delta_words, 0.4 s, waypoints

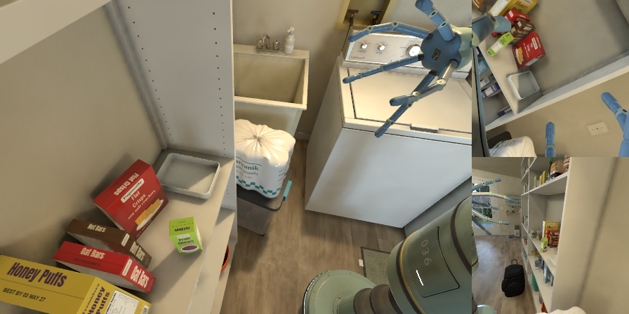R 265 253 422, -95 24 -19, -19 2 98, 157, tips 0 -85 192, 138 -45 165, 50 68 192, -50 68 192, -138 -45 165. Camera 676, -1 77 64, 100 1 0

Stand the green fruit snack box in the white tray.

R left 81 down 51 near 38 tipaway 2 tipright 16 close 29t500511500i500500500m490485500r510485500l500500500
